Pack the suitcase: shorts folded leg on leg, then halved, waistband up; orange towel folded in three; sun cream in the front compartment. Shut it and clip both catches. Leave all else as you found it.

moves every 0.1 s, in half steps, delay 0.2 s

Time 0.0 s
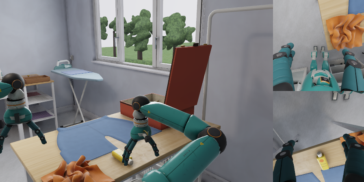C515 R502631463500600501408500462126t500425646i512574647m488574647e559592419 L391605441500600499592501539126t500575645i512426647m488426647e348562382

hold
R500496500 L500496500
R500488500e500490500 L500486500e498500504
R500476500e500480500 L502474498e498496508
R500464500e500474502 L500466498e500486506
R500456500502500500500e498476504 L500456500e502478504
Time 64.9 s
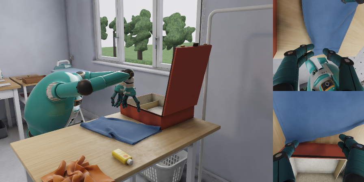C515 R487624607507600506428500570109t500436645i512563647m488562647e424578561 L456631641468591472451459423022t500520645i512481647m488481647e457594728

hold
hold
hold
B499501497
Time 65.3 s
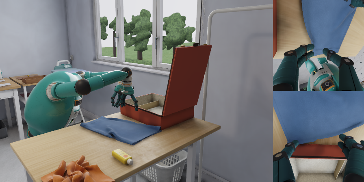C515 R486623607506600506428500570109t500436645i512563647m488562647e423578560 L456631641468591472451459423022t500520645i512481647m488481647e457594728

B495504488
B490508476
B485512463
B480516452
B477520442
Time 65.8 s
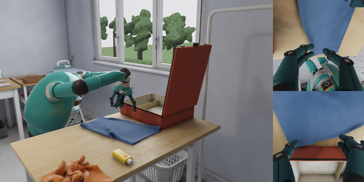C515 R477623601506600506433500574109t500436645i512563647m488562647e411578559 L451631637466590474446459427022t500520645i512481647m488481647e457594724

B474523435
B472525430
B472525427
B472526425
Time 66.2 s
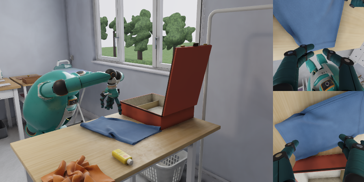C515 R455623590507600505446500584109t500436645i512563647m488562647e378578560 L435631630462591480435459437022t500520645i512481647m488481647e455594713

R503502500 B472526426
B472524430
B475522437
L501500498 B478519444
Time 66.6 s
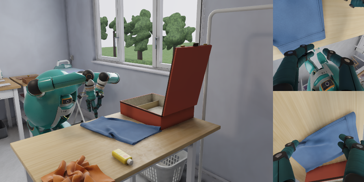C515 R419623580509600503469500595109t500436645i512563647m488562647e341578568 L409631624459591490421459455022t500520645i512481647m488481647e450594700

B482516453
B486512464
B491507477
B496503490
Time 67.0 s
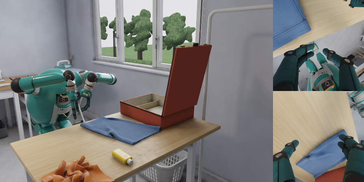C515 R397623579509600501484500599109t500436645i512563647m488562647e318578578 L393631624458591497415459467022t500520645i512481647m488481647e446594693

hold
hold
hold
hold
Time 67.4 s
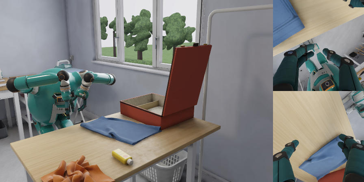C515 R394623578509600501485500599109t500436645i512563647m488562647e316578580 L392631623458591497414459469022t500520645i512481647m488481647e445594692

E501500
E515500
E541500
E570500
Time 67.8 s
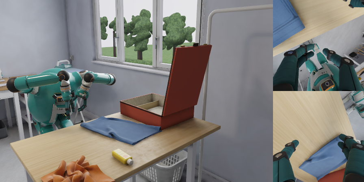C515 R394623578509600501485500599109t500436645i512563647m488562647e316578580 L392631623458591497414459469022t500520645i512481647m488481647e445594692

E587500
E582500
E556500
hold
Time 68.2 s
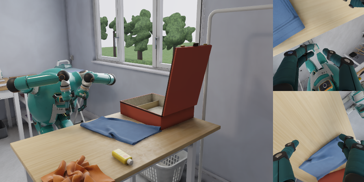C515 R394623578509600501485500599109t500436645i512563647m488562647e316578580 L392631623458591497414459469022t500520645i512481647m488481647e445594692

hold
hold
hold
hold
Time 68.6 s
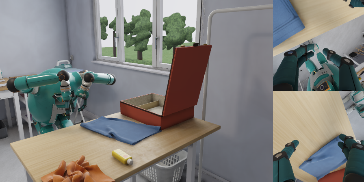C515 R394623578509600501485500599109t500436645i512563647m488562647e316578580 L392631623458591497414459469022t500520645i512481647m488481647e445594692

hold
R500500500498494501500t500503500i500498499m500498499 L504500502499498498500t500504500i500497500m500497500
R500502500497486502500t500512500i500489499m500490499 L509500505498494494500t500512500i500488500m500488500
R502502503497480502500i500488500m500489500 L516500510497492490500t500513500i500487500m500487500
R502500503495474504500t500509500i500487500m500488500 L517500512496490488500
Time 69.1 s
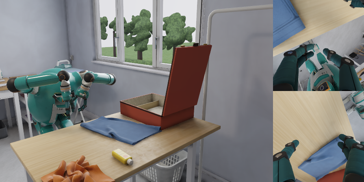C515 R394623578508600500480501598101t500440645i512559646m488559647e316578580 L393631624459591496414460467030t500524645i512477647m488477647e446593693

R502500506494472505500t500505500i500487500m500487500 L518500514496490488500
R502500506494472505500t500504500i500488500m500488500 L518500514496488488500
R502502506494470505500t500505500i500488500m500488500 L518500514496488488500
R501502507495470504500t500507500i500495500m500490500 L517500515496490488500
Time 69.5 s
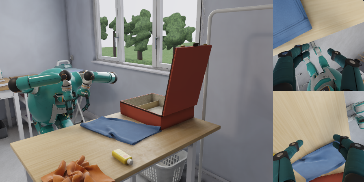C515 R394623579505600498461504592076t500450645i512543646m488543646e319578580 L397631627469594489414467462049t500534645i512467647m488467647e449591698

R502502509495472504500t500509500i500495500m500495500 L516500513497490487500
R503502510494472505500t500509500i500495500m500496500 L517498512497488487500
R503502510494472505500t500502500i500499500m500499500 L517500512496488488500
R503502510494472505500t500507499i500493499m500492499 L517500512496490488500
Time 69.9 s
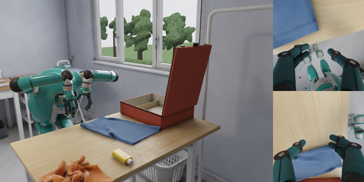C515 R395624581502600494441506581059t500459646i512536646m488535647e320578581 L401631629479597485414474455049t500534645i512467647m488467647e451588701

R503502510495472504500t500503500i500498500m500499500 L516500510496490488500
R503502510495472504500t500505500 L516500510496488488500
R502504512494472505500t500508499i500495499m500496499 L516500510496488488500
R502504512494472505500t500502500i500501500m500501500 L516500513497490487500
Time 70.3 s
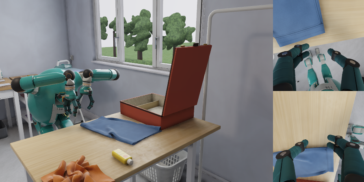C515 R395624583501600490425507566051t500464645i512532646m488532646e322578581 L405631632489597480417480449049t500534645i512467647m488467647e452586705

R503504513494470505500 L517502512497490487500
R503504513494470505500i500503501 L516502510494490487500
R504504512495472504500 L514500512496490488500
R503504513495472504500 L516500510496488488500
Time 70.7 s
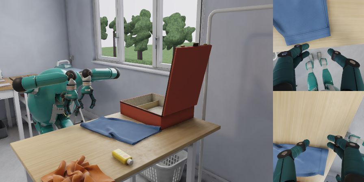C515 R396625586500599485411507545049t500466645i512533646m488532646e324578581 L409631634502597475420487442049t500534645i512467647m488467647e453584707

R503504513495472504500e505492503 L515502509496488488500
R504504515494472505500 L513502510497490487500
R504504515494472505500 L515500509497490487500
R503506513494472505500 L515500509494488487500
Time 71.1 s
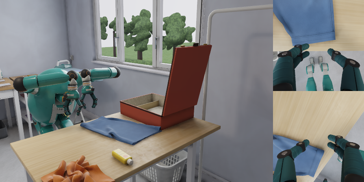C515 R397626589500598481404505527049t500466645i512533647m488532646e325577582 L412631636512596474423492436049t500534645i512467647m488467647e454582709

R501506514495472504500 L515502509494488487500
R502506516495472504500 L515502509496490488500
R504506515494472505500 L515502509496490488500
R504506515494472505500 L515502509496490488500
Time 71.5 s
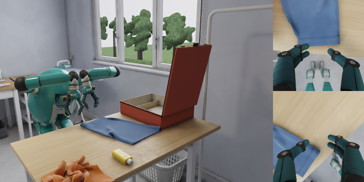C515 R397627592502597477400503505049t500466645i512533647m488532646e326577582 L416631638523593471428497430049t500534645i512467647m488467647e454580709

R502506516493472501500 L515502509496492488500
R502506519489474496500 L513504510494496489500
R502508519485476494500 L513506510493498491500e506496513
R502512519484476492500 L515508509494498492500e506496513
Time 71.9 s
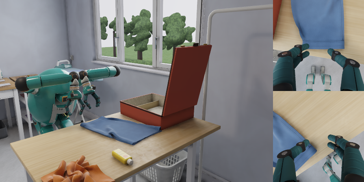C515 R398629595506595471401502484049t500466645i512533647m488532646e327578582 L419632640533589469432500426049t500534645i512467647m488467647e454580710

R503514520485476491500 L513510507494500492500
R502516522485478491500 L513512507493500491500
R503516523484478492500 L513512507493500491500
R503518523485476494500 L513514507493500491500
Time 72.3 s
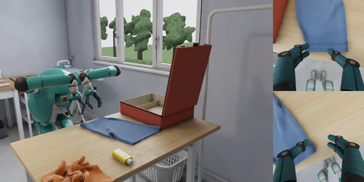C515 R399632600520590460407505464049t500466645i512533647m488532646e326578582 L423634642540584464433500426049t500534645i512467647m488467647e455580713

R504520525487476493500 L515516509493500491500
R504520525485476491500 L513516507493500491500
R504522525484476492500 L515516506492500493500
R504522525484476492500 L513518507492500493500
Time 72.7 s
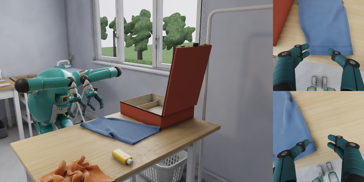C515 R400635605531584456414505449049t500466645i512533647m488532646e327580582 L425637643545580460433500426049t500534645i512467647m488467647e456582715

R506522526485476491500 L513518507493500491500
R504522528485478491500e511510501 L512518506493500491500
R504520525487480493500e511506501 L511516504494500492500
R505518522488482494500 L509514505494500492500
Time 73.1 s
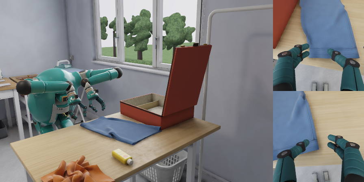C515 R402641611545575452426502433049t500466645i512533647m488532646e329583582 L429641645550574455433500426049t500534645i512467647m488467647e458585717

R502514516492486496500 L508510504495500494500
R500510510495490497500 L504506502
R499504506496494498500 L501504502499500498500
hold
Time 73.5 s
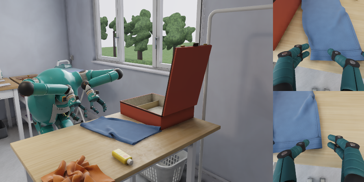C515 R402643614552571453433500426049t500466645i512533647m488532646e331585582 L430643645552571452433500426049t500534645i512467647m488467647e458588718

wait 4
R502500499
hold
hold
hold
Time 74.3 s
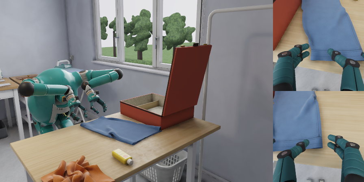C515 R403643614552571452433500426049t500466645i512533647m488532646e331585582 L430643645552571452433500426049t500534645i512467647m488467647e458588718

R506504495t500502500i500498500m500499500
R514506492498500501500t500508499i500494499m500494499
R520510489497500502500t500503500i500497500m500498500
R524514489495498504500t500499500i500499500
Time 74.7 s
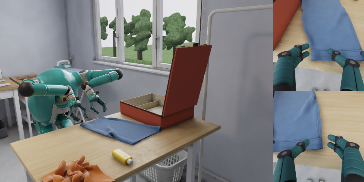C515 R404644613552571452433499426045t500469645i512531646m488531646e331586582 L430643645552571452433500426049t500534645i512467647m488467647e458588718

R523518490495498504500i500502501m500502501
R517520492495498504500i500501500
R509524495i500501500
R506524498
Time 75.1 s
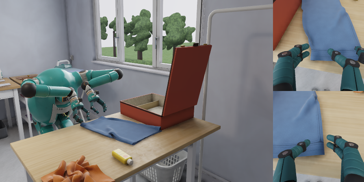C515 R409647611551570450434495425045t500468645i512530647m488531647e334588583 L430643645552571452433500426049t500534645i512467647m488467647e458588718

R504524499500500500500
R502524499
R500518500
R500512500
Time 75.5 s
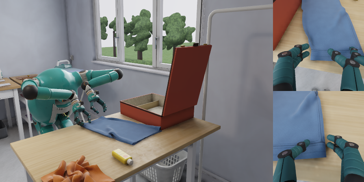C515 R410653610550571450434494425046t500468645i512531647m488531647e336591584 L430643645552571452433500426049t500534645i512467647m488467647e458588718

R500506500
hold
hold
R500502500t500500501
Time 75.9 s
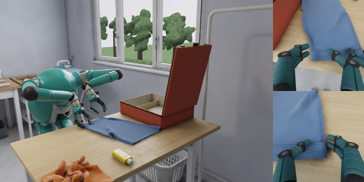C515 R410655610550570450434494425046t500468645i512531647m488531647e336593584 L430643645552571452433500426049t500534645i512467647m488467647e458588718

hold
R500504500
R500504500
R500504500
R500504500
hold
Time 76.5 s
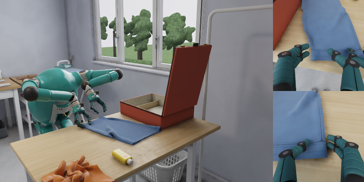C515 R410655611551570450434494425045t500469646i512531647m488531647e336593584 L430643645552571452433500426049t500534645i512467647m488467647e458588718

R500504500t500499500
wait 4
Rt500505500i500495500m500495500
R499504498
R498504497t500505500i500495500m500494500
R498502497t500506500i500495500m500494500
R498502497t500506500i500495500m500494500
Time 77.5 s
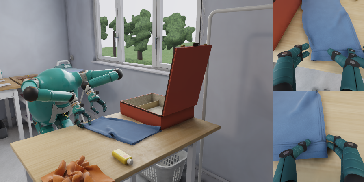C515 R410655610551570450434494425038t500472646i512526647m488528647e336593584 L430643645552571452433500426049t500534645i512467647m488467647e458588718

R498504497t500506500i500495500m500494500
R498504497t500506500i500495500m500494500
R498502497t500506500i500495500m500494500
Rt500507499i500495500m500493499
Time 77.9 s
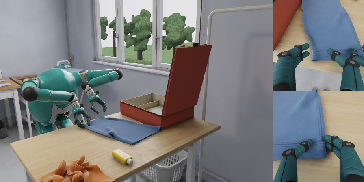C515 R409655610551570450434494425029t500477646i512521647m488524647e335593583 L430643645552571452433500426049t500534645i512467647m488467647e458588718

R499504498t500507499i500495500m500493499
R498504497t500506499i500495500m500493499
R496502498t500505500i500495500
Rt500505500i500495500m500494500
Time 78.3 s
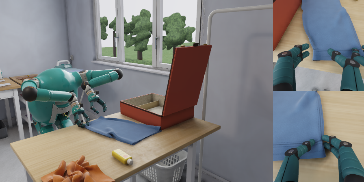C515 R409655609551570450434494425016t500484646i512516647m488519647e334593583 L430643645552571452433500426049t500534645i512467647m488467647e458588718

R499502498t500505500i500495500m500495500
Rt500506500i500495500m500494500
R499504498t500506500i500494500m500493500
R499504498t500506500i500494500
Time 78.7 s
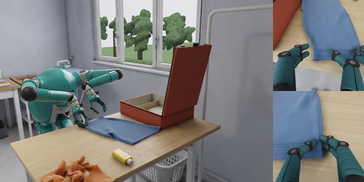C515 R408655609550570450434494425006t500489646i512510647m488515647e334593583 L430643645552571452433500426049t500534645i512467647m488467647e458588718

R499504498t500506500i500494500m500492499
Rt500507499i500493499m500492499
Rt500503499m500491499
Rm500491498
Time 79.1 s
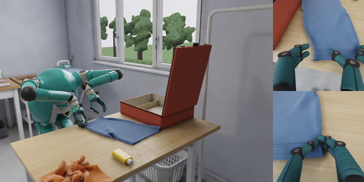C515 R408655609550570450434494425000t500493647i512506648m488512648e333593583 L430643645552571452433500426049t500534645i512467647m488467647e458588718

Rt500503498i500496498m500490498
Rt500506497i500496498m500494497
R501504502t500516492i500488494m500487494
R501502502t500525486i500480490m500479490
Rt500531480i500475486m500474486
Ri500481489
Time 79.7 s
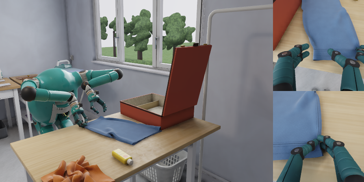C515 R408655609550570450434494425000t500496646i512499645m488509648e334592583 L430643645552571452433500426049t500534645i512467647m488467647e458588718

hold
Rt500522486i500488492m500478489
Rt500517491i500492496m500483493
Rt500514493i500495497m500486494
Rt500516492i500492496m500484493
Rt500519489i500489494m500481491
Rt500522487i500487492m500479490
R499500498t500525484i500484490m500476488
R496498495t500528482i500483489m500474486
R495496494
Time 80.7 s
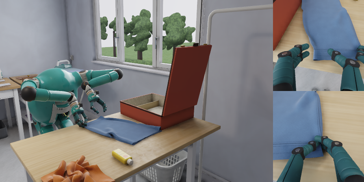C515 R408654609550570450434494425000t500496645i512497645m488509648e333592583 L430643645552571452433500426049t500534645i512467647m488467647e458588718

R493494491t500522486i500487492m500478489
R493494491t500516491i500492496m500483493
R493494491t500513493i500494497m500486494
R492494493
